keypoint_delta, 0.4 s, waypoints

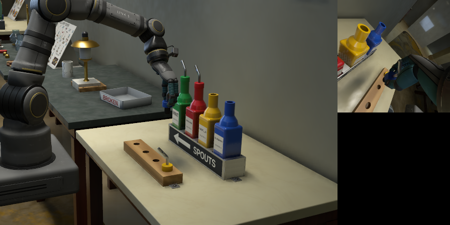R 8 378 1375, 0 100 1, 42 1 -91, 23, tips 13 22 104, 18 56 105, 4 58 105. Base. Camera 576, 1 29 96, 100 -2 0

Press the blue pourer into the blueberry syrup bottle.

R544457487494500473507500524t502520493i499487496m500492497 B500500500
